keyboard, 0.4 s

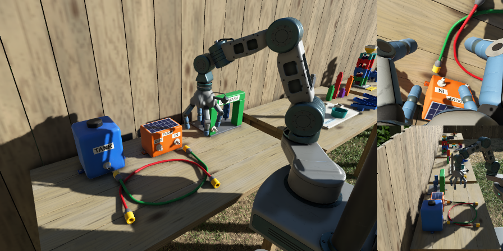R 65 447 887, 0 100 0, -99 0 -16, 109, tips 0 -63 158, 66 0 158, 0 66 158, -66 0 158. Base. Camera 630, 0 45 89, 100 -1 0

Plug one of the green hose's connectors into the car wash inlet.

> a29 f73 w25 i6 e12 j6 x33 thumb 0 13 0 index -14 0 0 middle 0 -14 0 ring 14 0 0
